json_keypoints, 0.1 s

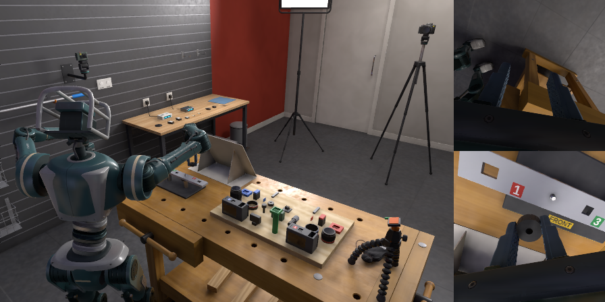R 570 -326 162, 1 0 -100, -1 100 0, 29. L 558 283 145, 0 0 -100, 93 -36 0, 50. Base. Camera -1071 -641 969, 91 7 -40, 7 -100 -1
{"right": {"points": [569.5, -325.7, 282.3, 570.7, -350.4, 162.4, 570.1, -301.4, 162.3]}, "left": {"points": [558.0, 283.2, 264.7, 590.6, 270.4, 144.8, 525.5, 295.5, 144.7]}, "base": [0.0, 0.0, 0.000]}

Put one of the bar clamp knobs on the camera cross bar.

{"right": {"points": [568.9, -326.2, 282.4, 570.2, -336.3, 162.4, 570.0, -316.3, 162.4]}, "left": {"points": [557.7, 282.6, 265.2, 590.2, 270.0, 145.2, 525.1, 295.1, 145.2]}, "base": [4.1, 5.9, 0.091]}
